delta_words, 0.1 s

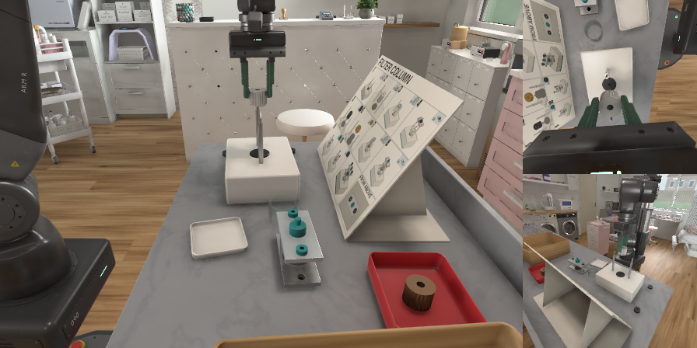R -11 189 739, -1 100 0, -100 -1 -7, 38. Base. Camera 413, -1 47 88, 100 2 0

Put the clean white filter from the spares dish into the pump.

R right 3 down 51 away 8 tipaway 0 close 10 B500500500
